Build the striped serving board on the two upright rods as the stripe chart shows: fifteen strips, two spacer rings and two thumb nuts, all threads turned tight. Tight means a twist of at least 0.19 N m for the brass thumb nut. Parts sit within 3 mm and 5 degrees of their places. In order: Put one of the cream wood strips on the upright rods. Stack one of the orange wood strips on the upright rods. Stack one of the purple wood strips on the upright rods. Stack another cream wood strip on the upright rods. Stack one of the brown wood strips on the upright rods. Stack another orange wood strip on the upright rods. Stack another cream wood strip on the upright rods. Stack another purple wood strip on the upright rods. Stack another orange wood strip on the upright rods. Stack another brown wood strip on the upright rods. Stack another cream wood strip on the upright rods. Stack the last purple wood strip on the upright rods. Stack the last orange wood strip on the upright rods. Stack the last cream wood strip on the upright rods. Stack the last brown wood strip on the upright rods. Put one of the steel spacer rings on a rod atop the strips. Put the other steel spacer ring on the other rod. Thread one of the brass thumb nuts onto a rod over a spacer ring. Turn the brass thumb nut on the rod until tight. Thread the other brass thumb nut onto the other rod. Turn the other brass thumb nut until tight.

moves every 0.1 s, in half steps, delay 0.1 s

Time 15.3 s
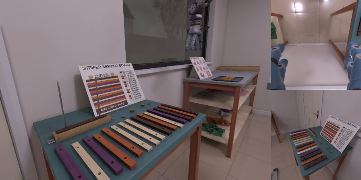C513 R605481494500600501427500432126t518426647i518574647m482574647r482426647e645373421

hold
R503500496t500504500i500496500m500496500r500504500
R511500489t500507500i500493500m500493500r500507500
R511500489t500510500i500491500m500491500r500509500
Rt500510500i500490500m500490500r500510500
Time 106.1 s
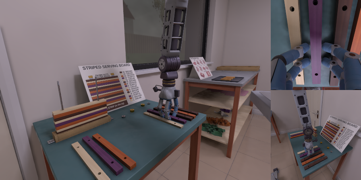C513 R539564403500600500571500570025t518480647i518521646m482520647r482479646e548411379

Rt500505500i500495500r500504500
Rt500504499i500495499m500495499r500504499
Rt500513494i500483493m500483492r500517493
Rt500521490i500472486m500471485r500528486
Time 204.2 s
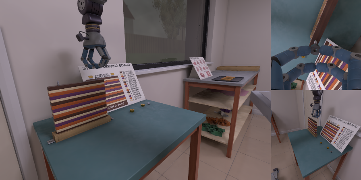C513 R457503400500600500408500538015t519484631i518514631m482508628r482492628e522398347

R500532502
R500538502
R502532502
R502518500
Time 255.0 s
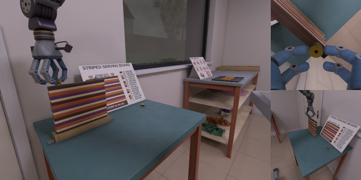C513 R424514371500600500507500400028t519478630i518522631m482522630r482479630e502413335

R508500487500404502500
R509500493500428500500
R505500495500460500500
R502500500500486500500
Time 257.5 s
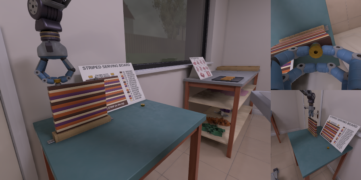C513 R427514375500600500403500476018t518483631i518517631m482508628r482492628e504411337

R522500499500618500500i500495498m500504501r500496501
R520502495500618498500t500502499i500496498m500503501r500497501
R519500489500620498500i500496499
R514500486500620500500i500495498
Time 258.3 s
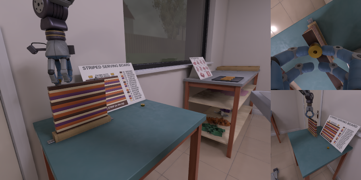C513 R433514372500600500482500598018t518482631i518517631m482511629r482490628e507406335

R495500480502618500500t500505498i500493497m500500499r500499500
R490500483500618500500t500504498i500494498m500502501r500498501
R486502486500618500500t500503498i500495498m500504501r500497501
R485502490500618500500i499496499m500504502r500497502
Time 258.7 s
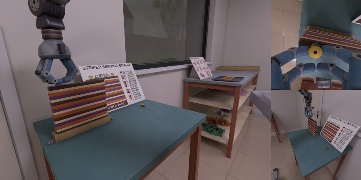C513 R432514367500600500572500570019t518482631i518517631m482510628r482491628e506405333

R483500492500616498500t500502499r500497502
R483500496500598498500t500503499r500498501
R488502500500572500500i499495498m500499500r500500499
R492502501500540500500t500504498i499494497r500501499
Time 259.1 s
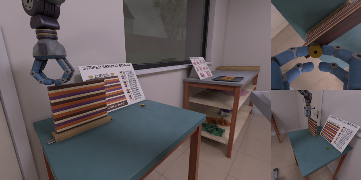C513 R429514366500600500600500507019t518482631i518517632m482513629r482488630e505407332

Ri499493497m500498499r500502499
Rt500505498i499492497m500498499r500503499
Ri499491496m500497498
R500500500t500506498i499491496r500502499
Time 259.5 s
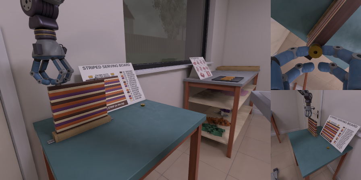C513 R428514366500600500599500489018t518483630i518517631m482511628r482490628e504408333

Rt500504498i499493497m500499499
Rt500501499i500498499m500501500r500499500
Rt500499500i500500501m500502501
Ri500501500m500502501r500498501
R500500500500496500500t500499500m500502501
R504500499500478500500t500499500i500501500m500502501r500498501
R508500499500456500500t500496500i500503500m500504501r500496500
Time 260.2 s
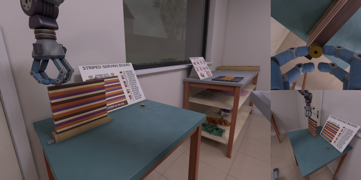C513 R428514366500600500600500496022t518481631i518519631m482511628r482489629e504407332

R512500500500424500500t500495500i500505500m500508501r500492501
R515502504500398502500t500497500i500503499m500508501r500491501
R517500508500388502500t501500500i500501499m500506501
R516500512500384500500t500501500m500504501r500496501
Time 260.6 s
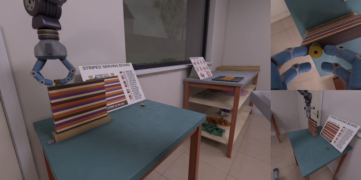C513 R431514367500600500581500559029t518477631i518522631m482519630r482480630e506405333

R512498515500384500500t500501500i500499500
R510500517498384500500
R506500517498384500500
R501502520500384500500
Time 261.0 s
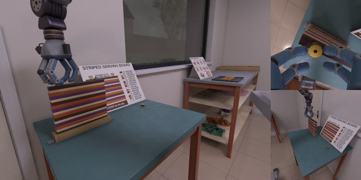C513 R433514370500600500519500598028t518478631i518522631m482521630r482479630e507405334

R496500519500384500500
R492500517498384500500
R488500516498384500500
R486500514500384502500
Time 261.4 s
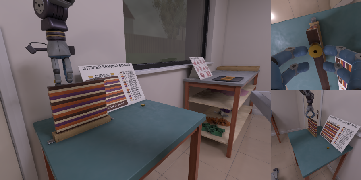C513 R432514374500600500438501579028t518478631i518522631m482521630r482479630e506407336

R485500510500384502500
R483500506500384500500
R480500503500384500500
R480500499498384500500
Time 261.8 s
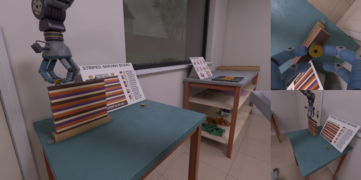C513 R429514376500600500400500505028t518478631i518522631m482522630r482479630e505410337

R483500494498384500500
R483500490500382502500
R486500486500382502500
R488502483500384500500
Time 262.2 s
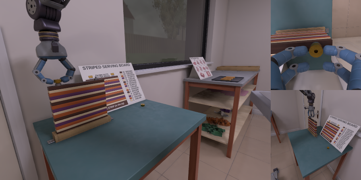C513 R425514374500600500439500420028t518478631i518522631m482522630r482479630e502413336

R492500483500384500500
R496500482500384500500
R502500482498384500500
R506500481498388500500
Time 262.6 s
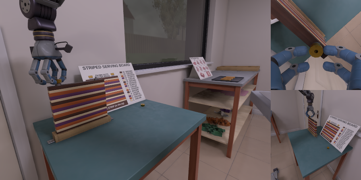C513 R424514371500600500510500400028t518478631i518522631m482522630r482479630e501413335

R506500485500406502500
R507500491500430502500
R503500496500460500500
R502500500
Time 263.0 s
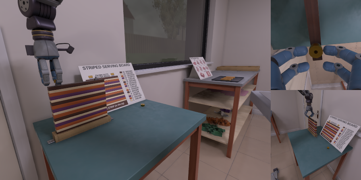C513 R425514368500600500567500426028t518478631i518522631m482522630r482479630e502410333

R500500500
hold
Rt500502500i500498500m500499500r500501500
Rt500506500i500495500m500495500r500505500
Ri500495500
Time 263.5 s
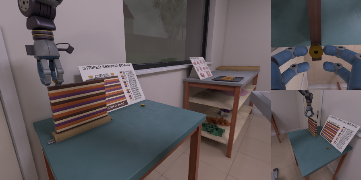C513 R425514368500600500568500426025t518479631i518521631m482521630r482479630e502410333

Rt500504500i500495500m500495500r500505500
Rt500501498i500494497m500495498r500505498
R500500500500502500500t500509493i500482489m500485491r500515491
R500500500500506500500t500517488i500473480m500477483r500523483
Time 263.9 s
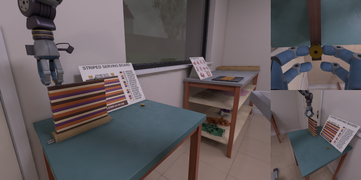C513 R425514368500600500567500426019t518482630i518517631m482514629r482486629e502410333

R498500502500520500500t500518488i500473481m500480485r500520485
R497498506500542500500t500518490i500474484m500486493r500514493
R493498511500576500500t501515492i500477487m500489495r500511495
R494498517500602500500t501514494i500479489m500491497r500510496
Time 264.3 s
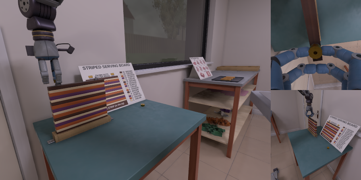C513 R425514368500600500555500416016t517484629i518516629m482506624r482494624e502411334

R496498519500614498500t501512494i500481490m500494497r500507496
R501500520500616498500t500509496i500485493m500498499r500503499
R505500520502616500500t500506497i500488495m500501501r500499501
R510500517502616500500t500505497i500491496m500503502r500497501
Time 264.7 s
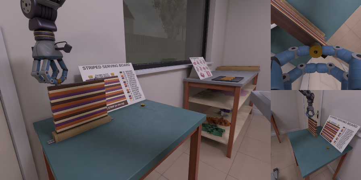C513 R424514372500600500479500402017t518484631i518517631m482506626r482494626e502413336

R514502514500616500500t500504498i500492497m500504503r500496502
R516502514500616500500t500503498i500494497m500504502r500496502
R519500510500616498500t500502499m500504502r500496502
R521502505500616498500i500495498m500503501r500496501
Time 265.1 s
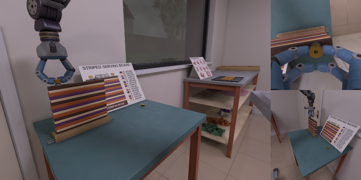C513 R427514375500600500408500462019t518483631i518518631m482510629r482490628e503411337

R520502501500616500500t500501499m500503501r500497501
R520500497500616500500
R519500493500616498500t500502499i500494498m500500499r500501500
R519500489500616498500t500505498i500491496m500497498r500504498
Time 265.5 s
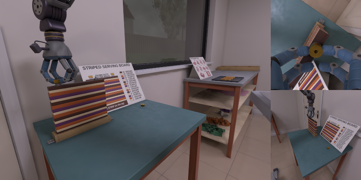C513 R430514375500600500406500535019t518483631i518518631m482513630r482487629e505409337

R514500486502616500500t500507497i500488495m500494497r500506497
R512502482502616500500r500506497
R508500481500616500500r500503499
R504500481500616500500t500506497i500491496m500500501r500499500
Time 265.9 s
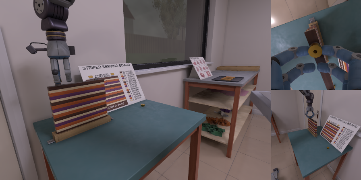C513 R433514372500600500465500594018t518483631i518517631m482509627r482492627e507406335

R499500480500616498500t500505498i500493497m500502502r500497502
R495500480500616498500t500504498i500495498m500504502r500496502
R490502483500616500500t500503498i500496498r500496502
R486502486500616500500m500504501
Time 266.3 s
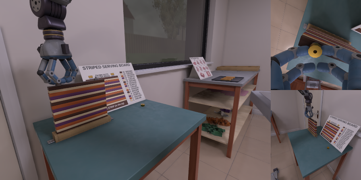C513 R433514368500600500547500588018t518482631i518517631m482510628r482490628e507405333

R483502490500618500500t500503499i500497498r500497501
R483500492502614498500i500495498m500501500r500499500
R486500498502594498500t500505498i500493497m500497499r500502499
R488500500500572500500t500507496i500489495m500494497r500506497
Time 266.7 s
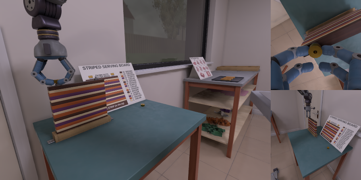C513 R430514366500600500597500523019t518482631i518517631m482513629r482487629e505406332

R494500501500540502500t500508496m500494497r500506497
R498500500500514500500t500507497
Rt500506497i500491495m500500501r500500501
Rt500505498i500492497m500502502r500498502
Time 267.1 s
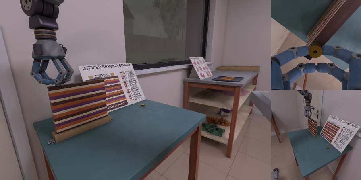C513 R428514366500600500599500489018t518483631i518517631m482508626r482493626e504407332

Rt500504499i500494498m500504502r500496502
Rt500503499i500496498m500503501r500497501
Rt500501499i500498499m500500499r500500499
Rt500500499i500500499m500498499r500502499
Rt500499500
R500502502500498500500t500499500i500501500m500500499r500500499
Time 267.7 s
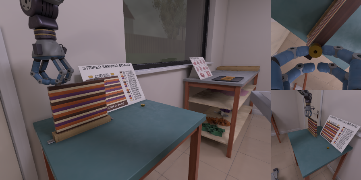C513 R428514366500600500599500489020t518481631i518518631m482509628r482491628e504408332

Rt500499500i500501500m500501500r500499500
R500500500500496500500t500497500i500503500m500503500r500497500
R504500499500480500500t500495500i500506500m500509502r500491502
R508500499500458500500t500497499i500504499m500510502r500490502
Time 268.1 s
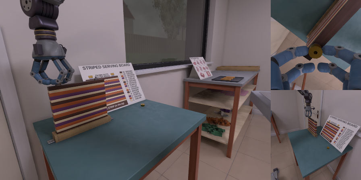C513 R428514366500600500600500493025t518479631i518520631m482511627r482489627e504408332

R512498500498426500500t500500499i500501499m500508502r500491502
R515498504498398500500i500499500m500505502r500495502
R517500508500386502500t500501500
R515500510500384502500
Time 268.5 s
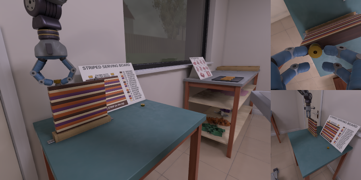C513 R431514367500600500581500559029t518478630i518522631m482521630r482479630e506405333

R512498515500384500500r500499500
R508502517498384500500m500501500
R507502519498384500500
R503500520500386500500
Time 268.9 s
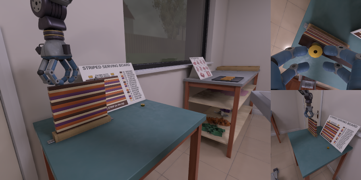C513 R433514371500600500509500600028t518478630i518522631m482522630r482478630e507405335

R496500519500386500500
R492500517500384500500
R490500515498384500500
R487500512498384500500
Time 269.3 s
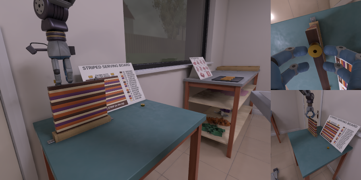C513 R432514374500600500439500579028t518478630i518522631m482522630r482478630e506407336

R483500510498384502500
R481500507500384502500
R480500505500384500500
R482502498500384500500
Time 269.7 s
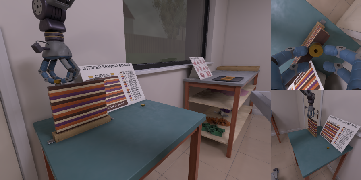C513 R429514376500600500400500506028t518478630i518522631m482522630r482478630e505410337

R483500494500384500500
R483498490500384502500
R484500488498384500500
R488500485498384500500
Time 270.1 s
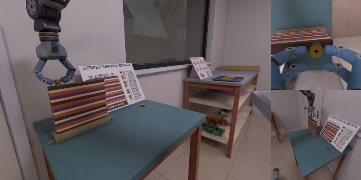C513 R425514374500600500430500429028t518478630i518522631m482522630r482478630e503412337

R492502483500386500500
R497500480500386502500
R501500480500384502500
R504500481500388500500
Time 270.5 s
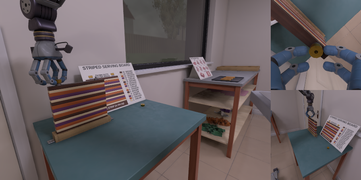C513 R424514370500600500518500402028t518478630i518522631m482522630r482478630e502412334

R506500485500406500500
R507498491498428500500
R503498496500460500500
hold
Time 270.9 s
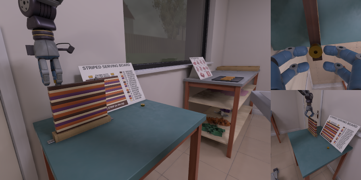C513 R425514368500600500564500424028t518478630i518522631m482522630r482478630e502410333

R500500500500498500500
hold
hold
Rt500502500i500498500m500498500r500501500
R500502500500502500500t500505500i500495500m500495500r500505500
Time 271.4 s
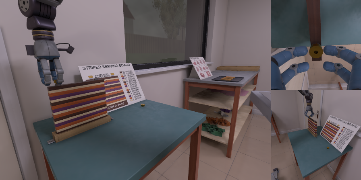C513 R425514368500600500566500425028t518478630i518522631m482522630r482478630e502410333

Ri500495500
Rt500504500i500495500m500495500r500505500
Rt500498500i500500499m500495500r500505500
R500500500500504500500t500501499i500494497m500495498r500505498
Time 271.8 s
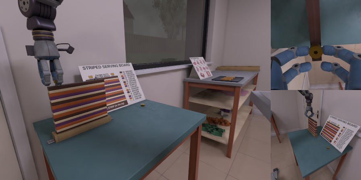C513 R425514368500600500566500425020t518482631i518518631m482516630r482484630e502411333

R498500502500522500500t500510494i500482490m500485491r500515491
R495500505500544500500t500518489i500473482m500477483r500523483
R493498511500574500500t500519487i500472479m500478483r500522483
R494498517500600500500t500521487i500471480m500481488r500518488
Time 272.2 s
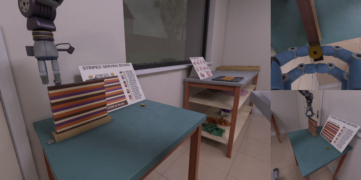C513 R424515369500600500547500412017t518483629i518515629m482506625r482494624e502411334

R496498519500612500500t501520488i500471481r500518489
R500498518500616498500m500482488
R506498517500616498500t500519489i500471481
R511498519502616498500t499518489i500472481m500483487r500517488
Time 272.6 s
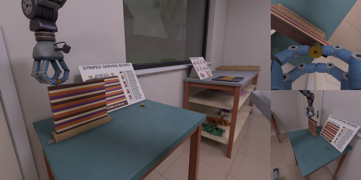C513 R424515372500600500467500406016t520484630i518516630m482505626r482494626e502413336

R514498516502616500500i500472482m500483488
R516500512500616500500t500517489i500473483m500485489r500515490
R519500508500616500500t499514491i500476486m500488492r500512492
R521500503500616498500t499512492i500478488m500490494r500510494
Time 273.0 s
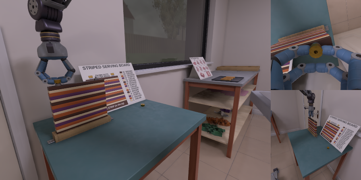C513 R427514375500600500404500473016t519484630i518517631m482506627r482494626e504411337

R520500501500616498500t499510494i500481490m500493496r500507496
R520500497500616500500t499509495i500484492m500496498r500504498
R519500493500616500500t500507496i500487494m500499499r500501499
R519500489500616498500t500506497i500490496m500501500r500499501
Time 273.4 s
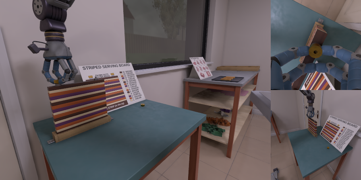C513 R431514375500600500411500545017t518483631i518516631m482506627r482494627e505409337

R515502488500616498500t500505497i500491496m500501500r500498501
R512502484500616498500i501492496m500501500
R508502481500616500500t500505497
R503502479502616500500t500506497i501491496m500499500r500501500
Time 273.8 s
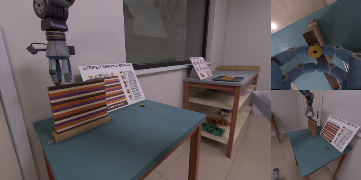C513 R433514372500600500476500597018t518482631i518516631m482507627r482492628e507406336

R499500480500616498500t500509495i500488494m500497498r500503498
R496502482500616498500t500510495i500487494m500496498r500505498
R490502485500616500500r500504498
R486500486500616500500t500509495
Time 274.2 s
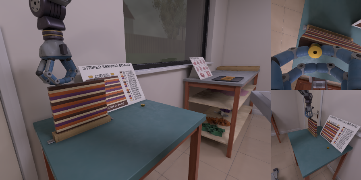C513 R432514368500600500557500582018t518483631i518516631m482506627r482494627e507405334

R484500488500616500500r500502499
R483502492502614498500
R484500498502596498500t501507496i500488495m500498499
R488500500500572500500i500489495r500501499
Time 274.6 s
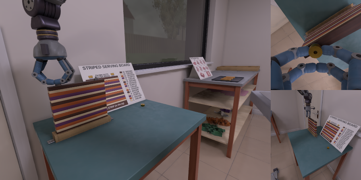C513 R429515366501600500599499514018t518483630i518516631m482506627r482494627e505407332

R494500499500540502500m500499500
hold
R500500500500502500500
hold
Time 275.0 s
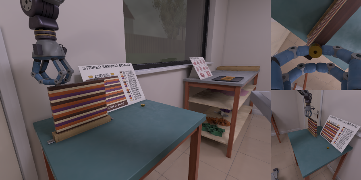C513 R428514366500600500599500489018t519483630i518516631m482507627r482493627e504408332

Rt500505497i500491496
Rt500502499i500497499m500499500r500501500
Rt500499500i500500501m500501500r500499500
Ri500501500
R500502500500498500500m500501500r500499500
Rt500499500i500501500m500502500r500499500
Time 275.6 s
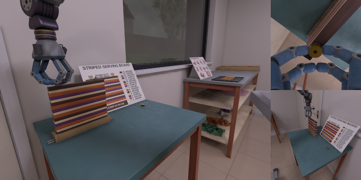C513 R428514366500600500599500489021t519481631i518518632m482507627r482492627e504408332

R500500500500496500500t500497500i500503500m500503500r500497500
R504500499500482500500t500493500i500506499m500510501r500490501
R508500499500460500500t500496500m500511502r500489502
R512500500500430500500t499500500i500502499m500509502r500491502
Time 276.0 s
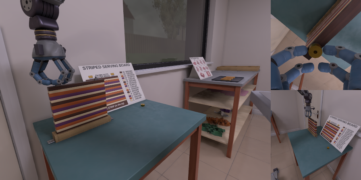C513 R429515366500600500600500505031t519475631i518523631m482516628r482484628e504407332

R515500504498404500500i500499500m500506502r500495502
R517500508498394500500t500502500i500498500r500497502
R515498510500392500500r500498501
R512498513500390502500t500501500
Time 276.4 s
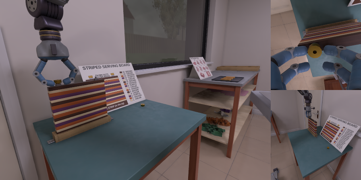C513 R432515367500600500577500563029t519478631i518522631m482521630r482479630e506406333

R508500515500390500500
R506502517500390500500
R502502518498390500500
R500500518498390500500
